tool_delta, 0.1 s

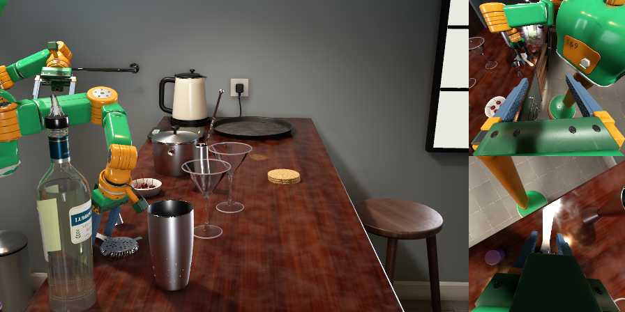R -308 537 1148, -33 91 26, 60 -1 80, 40. L -494 290 1450, 12 52 -84, -98 -6 -18, 80. Camera 553, 0 29 96, 100 -1 0

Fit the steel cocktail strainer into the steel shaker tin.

R501500500 L500500500500500500500
